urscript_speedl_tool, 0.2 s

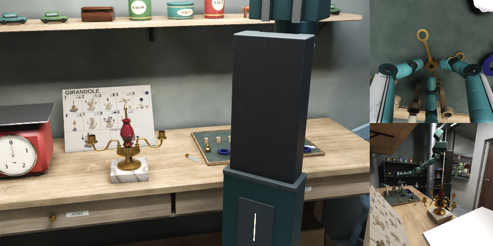R 401 715 1814, 0 100 0, -99 0 14, 35, tips 0 -26 153, 22 13 152, -23 13 152. Base. Camera 761, 0 34 94, 100 1 0

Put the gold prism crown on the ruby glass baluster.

speedl(in_tool([0.000, 0.000, 0.060, 0.00, 0.00, 0.00]), a=5)
rq_move(194)
set_thumb([0.000, 0.000, 0.000])
set_index([0.000, 0.000, 0.000])
set_middle([0.000, 0.000, 0.000])
set_base([0.000, 0.000, 0.00])
